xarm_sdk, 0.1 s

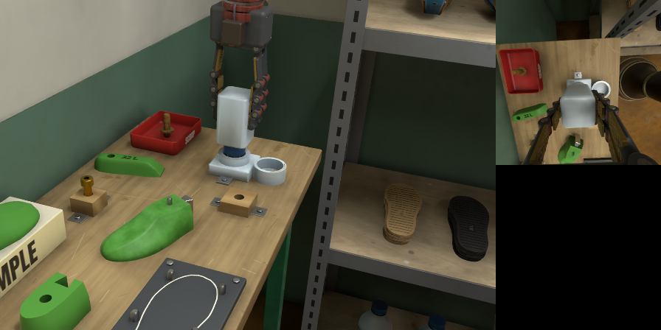R 570 -364 116, 1 0 -100, -92 39 -1, 55. Camera 633 477 465, -9 -88 -47, -100 7 6
arm.set_servo_cartesian([570.0, -364.1, 116.0, -179.5, -0.1, -113.1])
arm.set_gripper_position(353)

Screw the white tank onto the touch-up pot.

arm.set_servo_cartesian([570.0, -364.2, 110.5, -179.5, -0.1, -113.1])
arm.set_gripper_position(268)
